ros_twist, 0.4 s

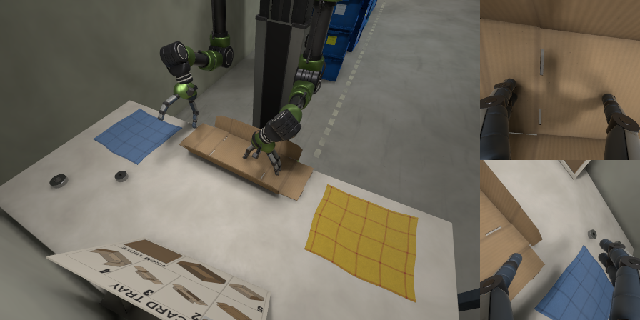R 518 -116 147, 67 11 -73, 67 -51 54, 119, tips 0 -68 146, 12 68 147, -12 68 147. L 431 215 16, 1 0 -100, 5 -100 0, 126, tips 0 75 146, 12 -74 147, -12 -74 146. Base. Camera 947 469 693, -54 -37 -76, -55 83 -2

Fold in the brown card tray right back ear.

right_twist: {linear: {x: 0.018, y: -0.020, z: -0.018}, angular: {x: 0.18, y: 0.35, z: -0.55}}
right_gripper: {position: 0.122}
right_thumb: {thumb_x: 0.000, thumb_y: -0.005, thumb_z: 0.000}
right_index: {index_x: 0.000, index_y: 0.003, index_z: 0.000}
right_middle: {middle_x: 0.000, middle_y: 0.003, middle_z: 0.000}
left_twist: {linear: {x: 0.000, y: 0.000, z: 0.000}, angular: {x: 0.00, y: 0.00, z: 0.00}}
left_gripper: {position: 0.117}
left_thumb: {thumb_x: 0.000, thumb_y: 0.000, thumb_z: 0.000}
left_index: {index_x: 0.000, index_y: 0.000, index_z: 0.000}
left_middle: {middle_x: 0.000, middle_y: 0.000, middle_z: 0.000}
cmd_vel: {linear: {x: 0.000, y: 0.000}, angular: {z: 0.000}}
